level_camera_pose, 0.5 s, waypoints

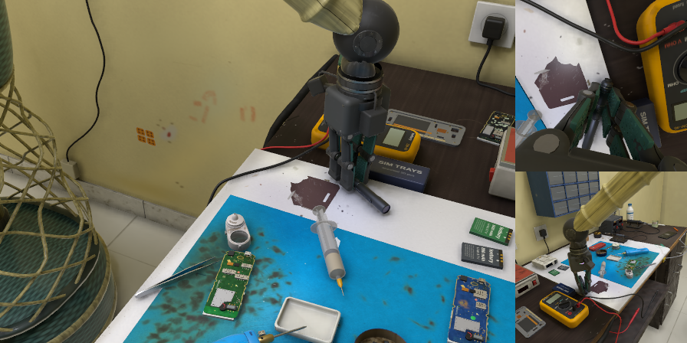R 143 539 712, 0 100 0, 87 0 50, 16. Camera 570, 0 60 80, 100 0 0
R536635428500600500587500550016

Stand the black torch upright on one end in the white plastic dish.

R535617427502600505589496545000
